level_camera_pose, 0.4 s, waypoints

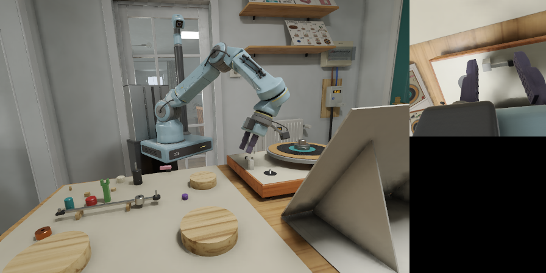R 134 163 590, -42 90 -9, -21 0 98, 43. Base. Camera 287, -1 19 98, 100 5 0
R533541397458590491479500598043 B500500500

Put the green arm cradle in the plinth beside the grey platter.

R494541389472596494479500598020
